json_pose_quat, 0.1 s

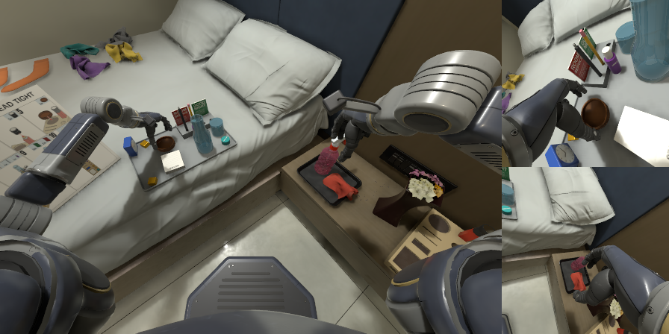R 403 -216 430, 0 0 -100, 99 -14 0, 57, tips 15 10 124, 24 83 125, 7 83 125, -10 40 66, -22 40 59. L 612 346 248, 0 0 -100, -97 23 0, 86, tips 15 4 125, 24 -97 125, 6 -97 125, -10 -40 66, -21 -39 60. Base. Head 0 54. Camera 105 0 757, 58 0 -81, 0 -100 0
{"right": {"position": [0.403, -0.216, 0.430], "rotation": [0.000, -0.756, -0.655, 0.002], "gripper": 0.057, "thumb": [0.015, 0.010, 0.124], "index": [0.024, 0.083, 0.125], "middle": [0.007, 0.083, 0.125], "ring": [-0.010, 0.040, 0.066], "little": [-0.022, 0.040, 0.059]}, "left": {"position": [0.612, 0.346, 0.248], "rotation": [0.001, 0.620, -0.785, 0.001], "gripper": 0.086, "thumb": [0.015, 0.004, 0.125], "index": [0.024, -0.097, 0.125], "middle": [0.006, -0.097, 0.125], "ring": [-0.010, -0.040, 0.066], "little": [-0.021, -0.039, 0.060]}, "base": [0.000, 0.000, 0.000], "head": [-0.001, 0.950]}

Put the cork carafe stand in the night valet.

{"right": {"position": [0.403, -0.216, 0.429]}, "left": {"position": [0.613, 0.346, 0.240], "rotation": [0.002, 0.620, -0.785, 0.002], "thumb": [0.015, 0.004, 0.124], "index": [0.023, -0.097, 0.125], "middle": [0.007, -0.097, 0.125]}}
